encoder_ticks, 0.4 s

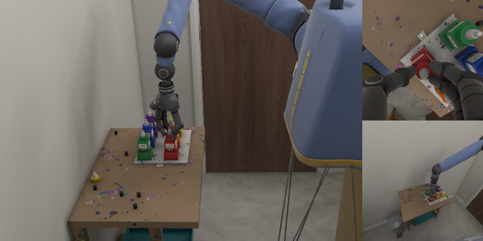R joints 118 31 -128 125 -59 7 -138, 613 -145 127, 0 0 -100, 71 -70 0, 24, tips 0 -23 176, 15 23 178, -15 23 177. Torso joints 724. Base. Camera 412 1325 946, 9 -88 -46, -100 -7 -6
3390,2404,593,3472,1379,2128,482,24,0,-23,176,15,23,178,-15,23,177,724,0,0,2048

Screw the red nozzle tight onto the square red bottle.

3341,2429,653,3465,1324,2114,952,9,0,-8,170,15,10,174,-15,12,174,723,0,0,2048
